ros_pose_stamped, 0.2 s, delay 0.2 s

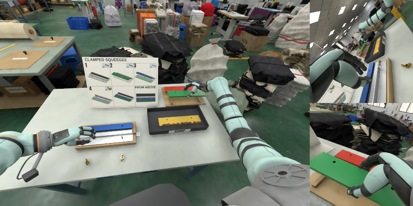R 591 -425 71, 11 55 -83, 98 -21 0, 50, tips 13 7 104, 18 70 105, 3 70 105. L 400 130 137, 13 -39 -91, -29 86 -41, 14, tips 13 -26 104, 18 -53 105, 4 -53 105. Base. Camera 140 -28 564, 63 -25 -73, -32 -95 4
right_pose: {position: {x: 0.5909, y: -0.4253, z: 0.0714}, orientation: {x: -0.742, y: -0.602, z: -0.228, w: 0.185}}
right_gripper: {position: 0.0499}
right_thumb: {thumb_x: 0.0129, thumb_y: 0.0075, thumb_z: 0.1045}
right_index: {index_x: 0.0179, index_y: 0.0698, index_z: 0.1050}
right_middle: {middle_x: 0.0033, middle_y: 0.0702, middle_z: 0.1051}
left_pose: {position: {x: 0.4003, y: 0.1303, z: 0.1369}, orientation: {x: -0.156, y: 0.965, z: -0.208, w: 0.034}}
left_gripper: {position: 0.0142}
left_thumb: {thumb_x: 0.0127, thumb_y: -0.0259, thumb_z: 0.1043}
left_index: {index_x: 0.0177, index_y: -0.0530, index_z: 0.1054}
left_middle: {middle_x: 0.0037, middle_y: -0.0526, middle_z: 0.1048}
base: {forward: 0.0000, left: 0.0000, turn_left: 0.000}

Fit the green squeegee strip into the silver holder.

right_pose: {position: {x: 0.5911, y: -0.4251, z: 0.0862}, orientation: {x: -0.742, y: -0.602, z: -0.228, w: 0.186}}
right_gripper: {position: 0.0355}
right_thumb: {thumb_x: 0.0136, thumb_y: 0.0185, thumb_z: 0.1036}
right_index: {index_x: 0.0178, index_y: 0.0620, index_z: 0.1044}
right_middle: {middle_x: 0.0033, middle_y: 0.0655, middle_z: 0.1043}
left_pose: {position: {x: 0.4003, y: 0.1305, z: 0.1368}, orientation: {x: -0.157, y: 0.965, z: -0.209, w: 0.034}}
left_thumb: {thumb_x: 0.0130, thumb_y: -0.0264, thumb_z: 0.1041}
left_index: {index_x: 0.0176, index_y: -0.0529, index_z: 0.1054}
base: {forward: 0.0000, left: -0.0003, turn_left: 0.000}
